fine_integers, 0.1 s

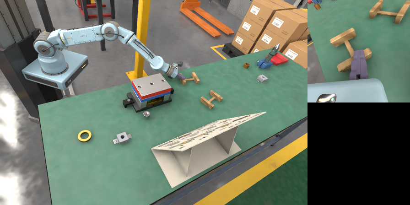R 903 144 42, 92 14 -36, 15 -99 -1, 0. Camera 855 -786 765, -8 66 -74, 96 26 13
90268,14356,4169,-25157,-1822,-17165,0

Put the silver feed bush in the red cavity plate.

90304,14092,4680,-25234,-1796,-17077,0
